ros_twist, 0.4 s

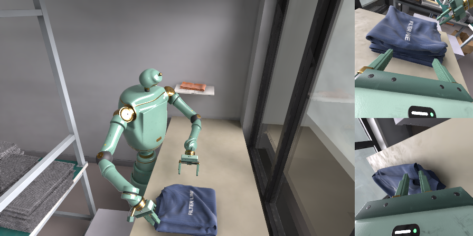R 555 -534 899, 54 20 -82, -75 -33 -58, 26. L 515 -151 920, 43 -81 -41, -88 -47 0, 105. Base. Camera 1044 -1052 1877, -50 73 -47, 82 57 1

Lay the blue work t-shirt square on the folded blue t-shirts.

right_twist: {linear: {x: 0.021, y: 0.009, z: 0.000}, angular: {x: -0.28, y: 0.49, z: -0.01}}
right_gripper: {position: 0.028}
left_twist: {linear: {x: 0.000, y: 0.000, z: 0.000}, angular: {x: 0.00, y: 0.00, z: 0.00}}
left_gripper: {position: 0.105}
cmd_vel: {linear: {x: 0.000, y: 0.000}, angular: {z: 0.000}}
